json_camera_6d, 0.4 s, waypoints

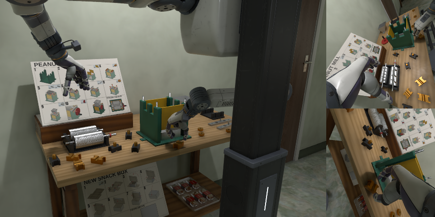R 66 120 1141, 13 84 52, -87 -15 47, 43, tips 15 18 124, 24 76 125, 6 75 125, -10 40 66, -21 40 59. L -325 -69 994, -2 96 28, -38 25 -89, 96, tips 15 12 123, 21 -106 124, 4 -106 125, -13 -107 122, -28 -104 102. Base. Camera 1261, 1 -96 -28
{"right": {"position": [0.066, 0.120, 1.141], "rotation": [-0.471, 0.516, -0.716, -0.872, -0.150, 0.466], "gripper": 0.043, "thumb": [0.015, 0.018, 0.124], "index": [0.024, 0.076, 0.125], "middle": [0.006, 0.075, 0.125], "ring": [-0.010, 0.040, 0.066], "little": [-0.021, 0.040, 0.059]}, "left": {"position": [-0.325, -0.069, 0.994], "rotation": [0.923, 0.124, -0.365, -0.384, 0.248, -0.889], "gripper": 0.096, "thumb": [0.015, 0.012, 0.123], "index": [0.021, -0.106, 0.124], "middle": [0.004, -0.106, 0.125], "ring": [-0.013, -0.107, 0.122], "little": [-0.028, -0.104, 0.102]}, "base": [0.000, 0.000, 0.000]}

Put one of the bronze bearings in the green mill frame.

{"right": {"position": [0.065, 0.153, 1.152], "rotation": [-0.470, 0.516, -0.716, -0.873, -0.150, 0.465], "gripper": 0.043, "thumb": [0.015, 0.018, 0.124], "index": [0.024, 0.076, 0.125], "middle": [0.006, 0.076, 0.125], "ring": [-0.010, 0.040, 0.066], "little": [-0.021, 0.040, 0.059]}, "left": {"position": [-0.325, -0.069, 0.994], "rotation": [0.923, 0.123, -0.365, -0.385, 0.248, -0.889], "gripper": 0.096, "thumb": [0.015, 0.012, 0.123], "index": [0.021, -0.106, 0.124], "middle": [0.004, -0.106, 0.125], "ring": [-0.013, -0.107, 0.122], "little": [-0.028, -0.104, 0.102]}, "base": [0.000, 0.000, 0.000]}
